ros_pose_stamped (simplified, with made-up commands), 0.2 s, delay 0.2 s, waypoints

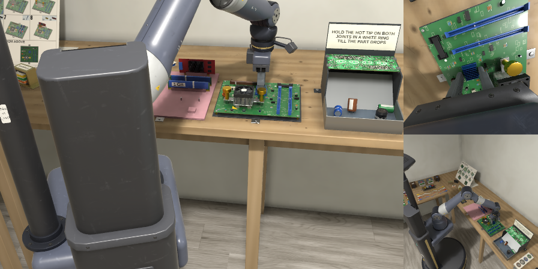R 452 -416 837, 0 0 -100, -94 34 0, 37. Base. Camera -712 -55 1469, 82 -12 -55, -17 -98 -3
pose: {position: {x: 0.4516, y: -0.4161, z: 0.8366}, orientation: {x: -0.574, y: 0.819, z: -0.002, w: 0.001}}
gripper: {position: 0.0367}
base: {forward: 0.0000, left: 0.0000, turn_left: 0.000}

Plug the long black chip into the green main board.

pose: {position: {x: 0.4514, y: -0.4160, z: 0.8407}, orientation: {x: -0.579, y: 0.816, z: -0.001, w: -0.002}}
base: {forward: 0.0002, left: -0.0009, turn_left: 0.000}
